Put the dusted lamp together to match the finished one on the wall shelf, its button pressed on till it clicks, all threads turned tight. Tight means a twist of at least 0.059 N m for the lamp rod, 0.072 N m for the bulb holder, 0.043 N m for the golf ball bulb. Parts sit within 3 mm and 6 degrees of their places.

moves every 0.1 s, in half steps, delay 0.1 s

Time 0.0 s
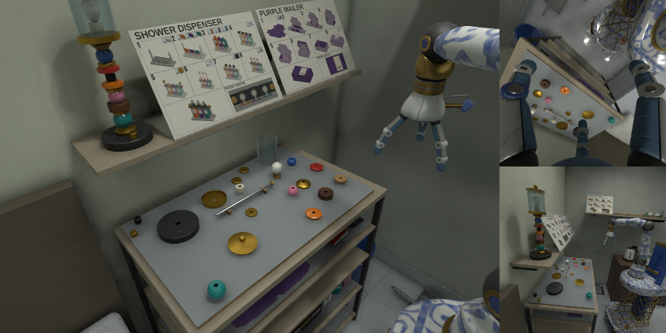C533 R595600418500600500441500419142t500418647i571541647m429541647e609539338

hold
R500498500t500506500i495497500m505497500
R500494500t500512500i490494500m510494500
Rt500511500i490494500m510494500
Rt500509499i491495499m509495499
Rt500506500i491495500m509495500
Rt500505500i490495500m510495500
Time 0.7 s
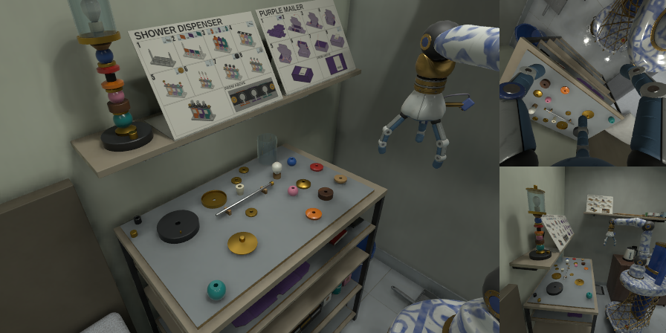C533 R595600418500600500441500419120t500431647i559534647m441534647e609539338

Rt500506500i490494500m510494500
Rt500507500i490494500m510494500
Rt500508500i490494500m510494500
Rt500508500i490494500m510494500
Rt500508500i490494500m510494500
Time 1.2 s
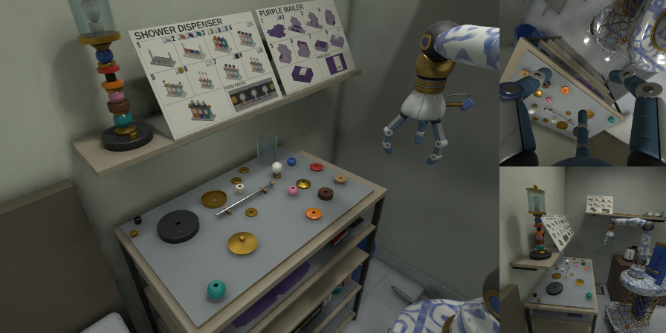C533 R595600418500600500441500419090t500442647i544525647m456525647e609539338

R500496500t500508500i490494500m510494500
R500484500t500508500i489494500m511494500e500486500
R500470500t500511500i489494500m511494500e500468500
R500464500t500512500i489494500m511494500e500460500
R500470500t500512500i495497500m505497500e500466500
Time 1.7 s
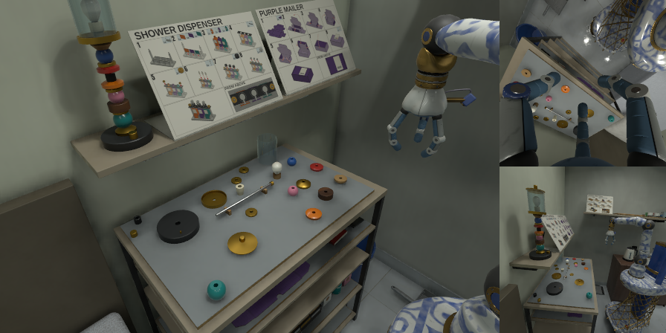C533 R595596418500600500441500419058t500455647i528517647m472517647e609536338

R500482500t500512500i495497500m505497500e500482500
Rt500513500
Rt500504499i493496498m507496498
Rt500501500i499499500m501499500
Rt500502500i499499500m501499500
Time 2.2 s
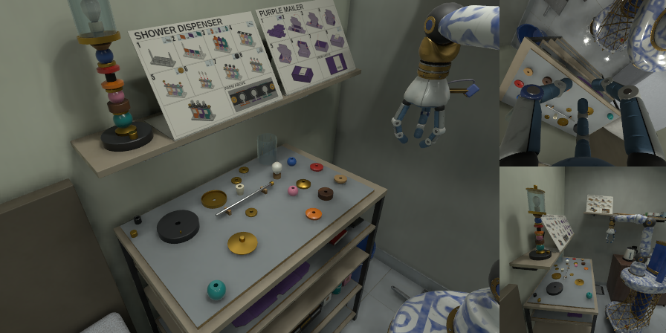C533 R595592418500600500441500419032t500474647i520512647m480512647e609531338

Rt500511497i490494495m510494495
Rt500503500i501501500m499501500 B503501498
Rt500500501i503502501m497502501 B509502495
B517504490
B525506485
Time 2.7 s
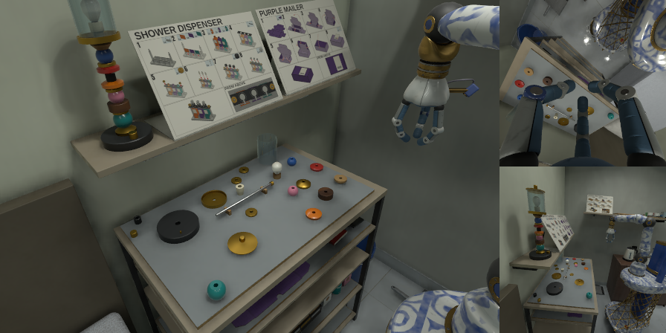C533 R594592419500600500440500420025t500478646i517510646m483510646e608531339

B531508482
B537509479
B541509476
B544510474
B544510474
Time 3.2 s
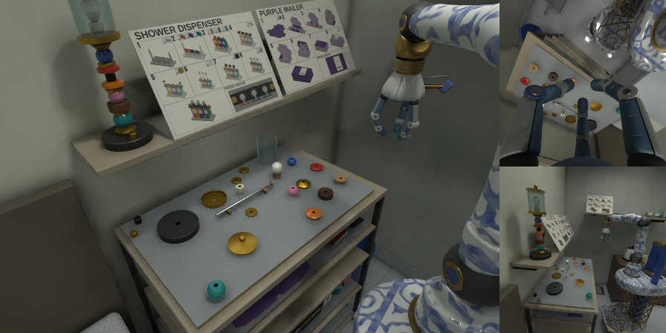C533 R584592428500600500434500425030t500477647i519511646m481511646e592531348

B544510474
B542510476
B538509478
B533507481
B526506485
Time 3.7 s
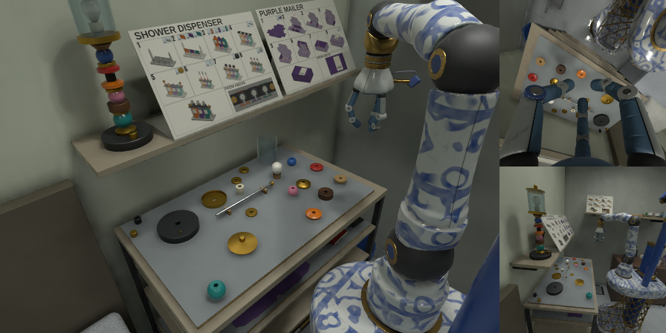C533 R572592442500600500428500431030t500477647i519511646m481511646e573531361

B518505489
B510503494
hold
hold
hold
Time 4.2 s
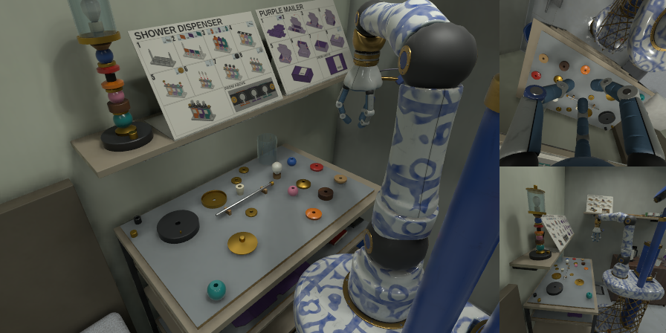C533 R569592447500600500425500434030t500477647i519511646m481511646e566531366

hold
hold
hold
hold
R494502501500504500500
R486506504499508503500
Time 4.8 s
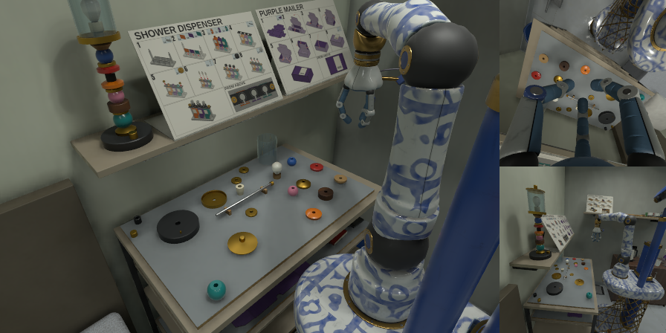C533 R569592447500600500425500434030t500477647i519511646m481511646e566531366

R477510505500514504500
R466514506500522507500
R455518506499528510500
R443522506500534512500
R436526506498540513500
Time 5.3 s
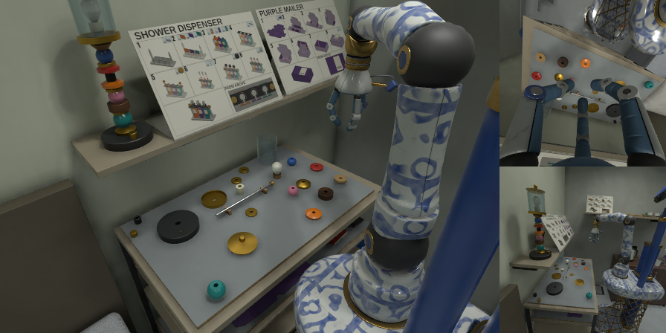C533 R561595448494600500415495447030t500477647i519511646m481511646e566532367

R427528502495546515500
R418530500492552517500
R411532496487556517500
R405534490484562519500
R402534485481568519500
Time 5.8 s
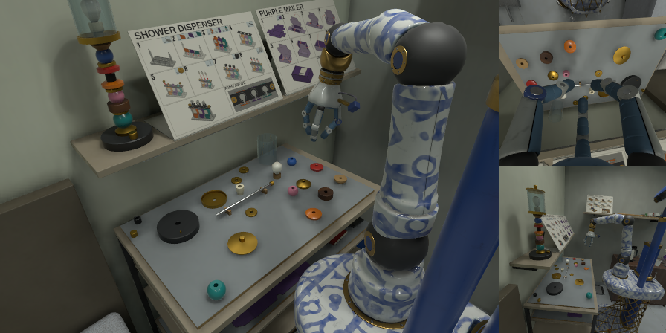C533 R539603449481598499402481491030t500477647i519511646m480511646e564532370

R400534479475570517500
R399536472470574516500
R398536466466576514500e482502509
R401534460463578513500e478502506
R405534455460578510500
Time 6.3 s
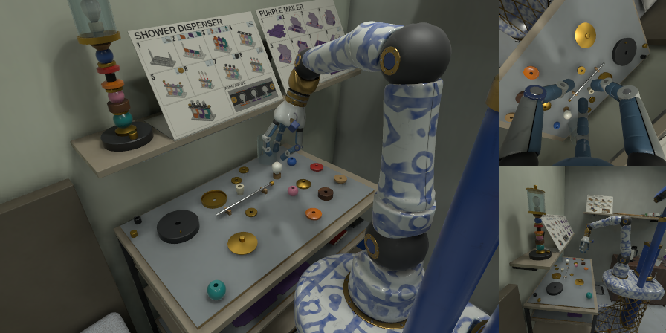C533 R511613442465594493424476560030t500477647i519511646m480511646e561532373

R412534451458578507500
R415534449455578504500
R422532444453576503500
R429532445452574501500
R438530444453572496500e477504497
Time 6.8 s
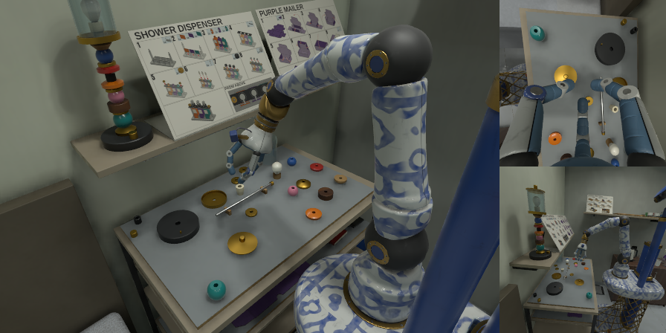C533 R486623428453587486488510599030t500477647i520511646m480511646e555533375

R445530444455568495500
R452528447456564494500
R462526453460558492500
R468526454463552492500
R472522458467548492500
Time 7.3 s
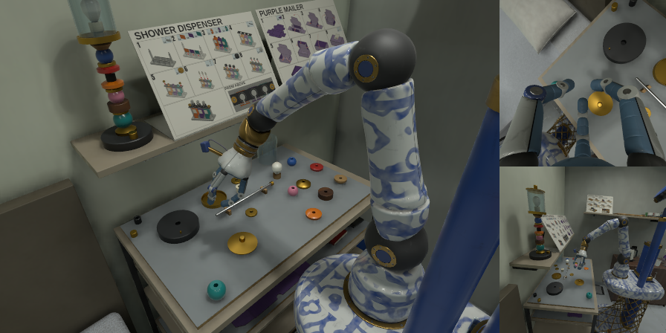C533 R471631414448583481548547574030t500477647i520511646m480511646e550534375

R478520464471542492500
R482516471477534493500
R487514475481528495500
R491510482485520495500
R494506490491512496500
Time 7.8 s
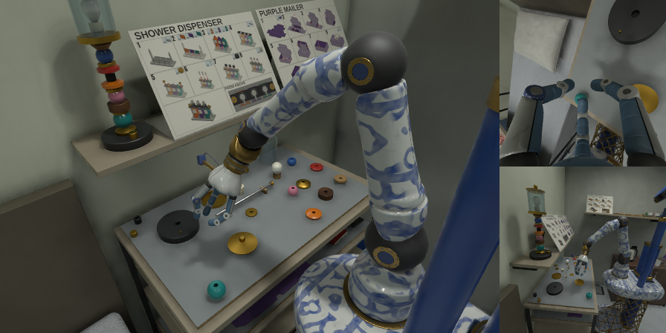C533 R465636404447582479573557537030t500477647i520511646m480511646e547535375

R497502495496506500500
hold
R501498502500500500500
hold
R500500500
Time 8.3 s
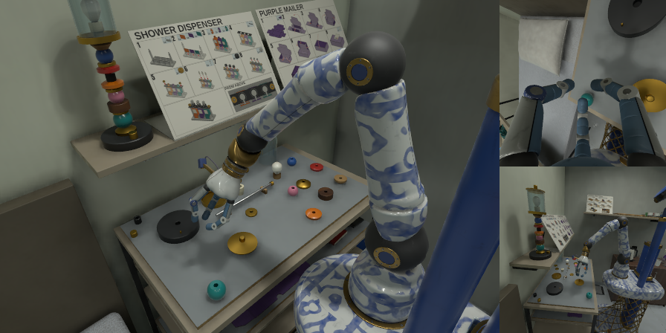C533 R464637403446582479576558530030t500477647i520511646m480511646e546535375

R498504504e489502497
R489512513
R475524529
R465540550499500503500
R453552566
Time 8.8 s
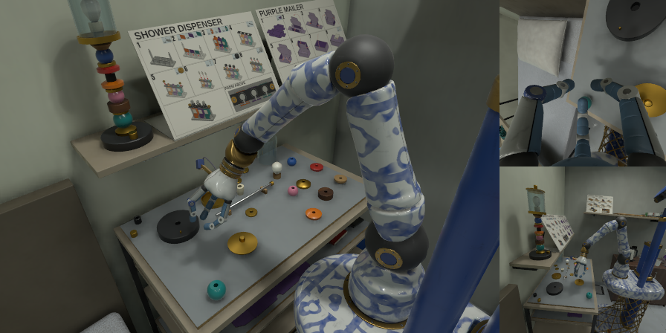C533 R462640406447582478576557530030t500477647i520511646m480511646e542537377

R443562576499500503500
R438568582500498504500
R437568585500498504500
R440564578500500504500
R446556565500502504500
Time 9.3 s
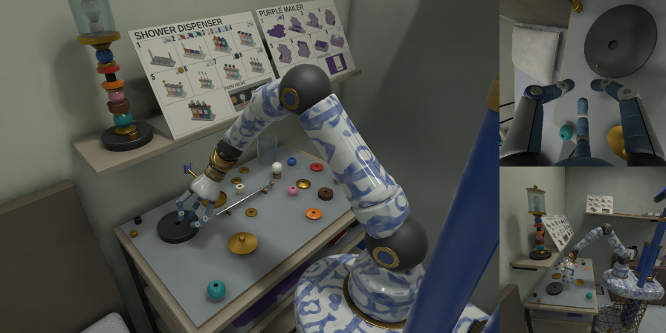C533 R446657427446580476574559531030t500477647i520511646m480511646e522553396

R454542544500502504500
R462526518
R475512501
R489504497
hold
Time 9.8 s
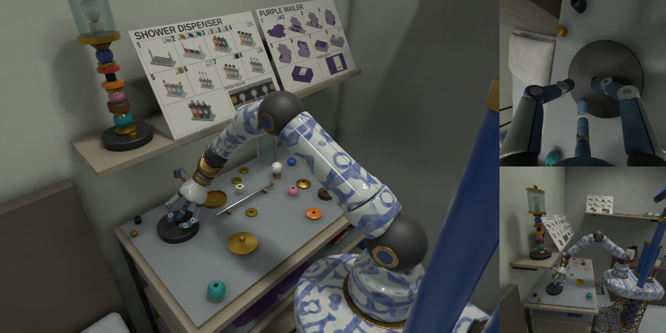C533 R435667437444579476573561530030t500477647i520511646m480511646e514567405

R500498500
hold
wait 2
Rt500505501i499500502m500500502
Rt500523499i498501506m501499506
Rt500542492i494500507m504497507
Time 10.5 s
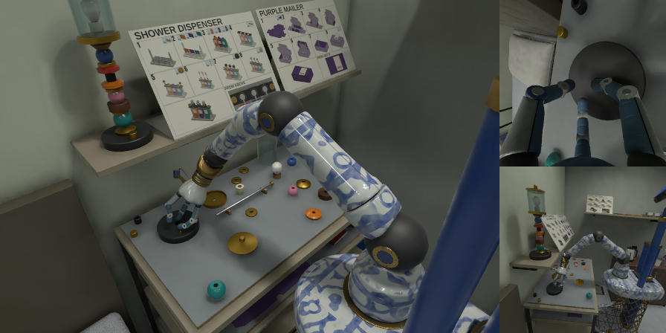C533 R434667437443579477573561530028t500480648i520512648m480512648e514567405

Rt500548483i495501506m504497506
Ri494499503m505497502
Rm504497500
Rm504497500
Rt500498502i496498497m504498498
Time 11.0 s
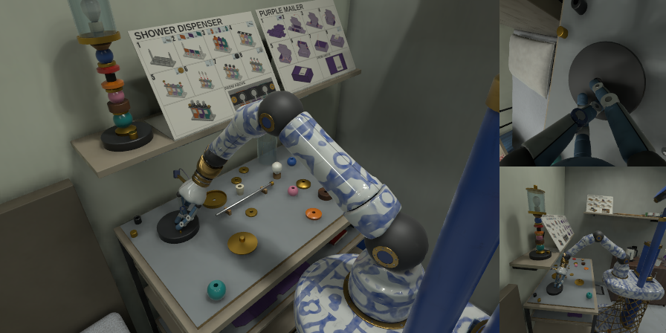C533 R434667437443579477573561530030t500532632i514513656m484508655e514567405

Rt500488508i496496487m506497487
Rt500476514i500496469m505498468
Rt500474512i507500460m495504462
Rt500478509i509503468m491506471
Rt500481509
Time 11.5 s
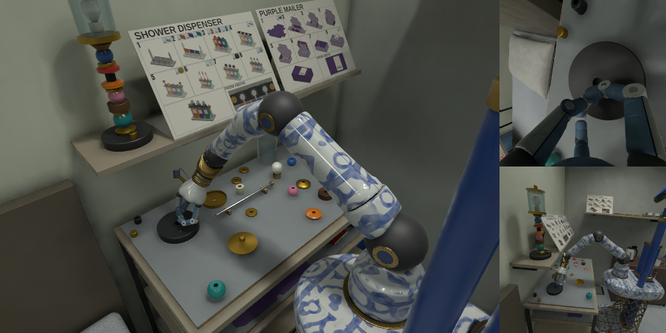C533 R434667437443579477573561530015t500516640i515506622m485505624e514567405

Rt500492503i503503496m498503491
Rt500498500i501501497m498501495
hold
R499502503i500500498
R500504507
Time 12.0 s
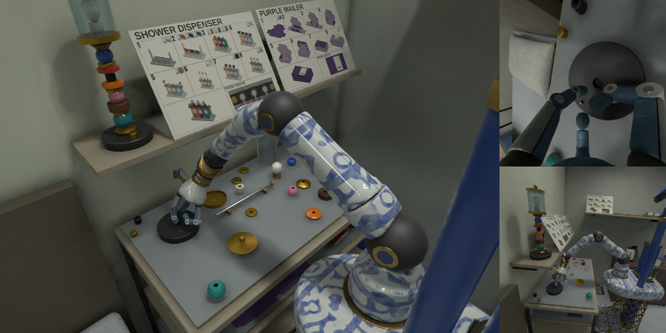C533 R434667437443579477573561530009t500500647i516509608m484509608e514567405

R501504509
R501504509
R499504510
R499504510
R501504509
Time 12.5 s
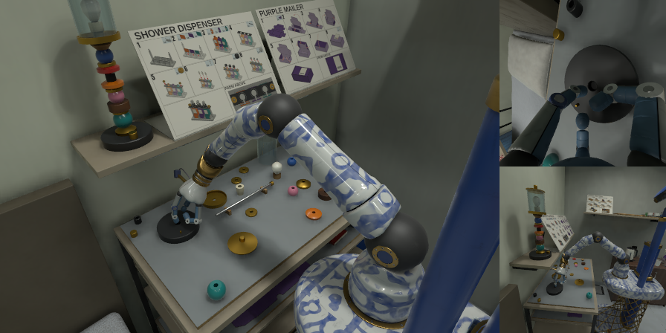C533 R434668439444579477573561530009t500500647i516509608m484509608e513569406

R500504507
R500504507
R500504507
R500506504
R499508503
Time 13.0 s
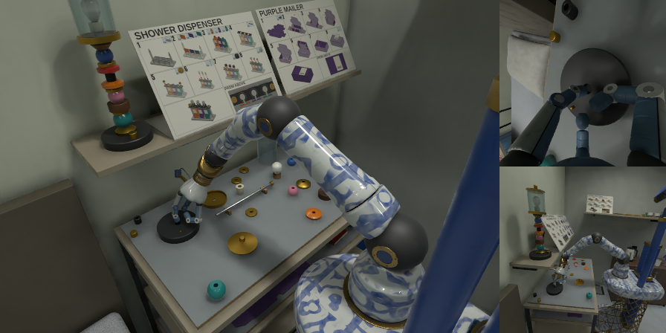C533 R434670441444579477573561530009t500500647i516509608m484509608e513571407

R500508500
R500508500
R500508500
R500508500
R500510500
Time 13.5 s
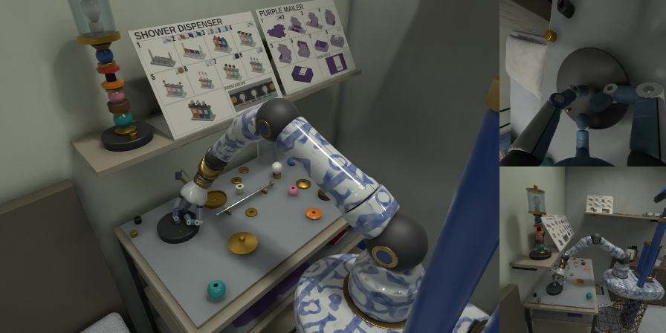C533 R434672441443579477573561530009t500500647i516509608m484509608e512572408

R500510500
hold
hold
hold
R503500493
R506500487
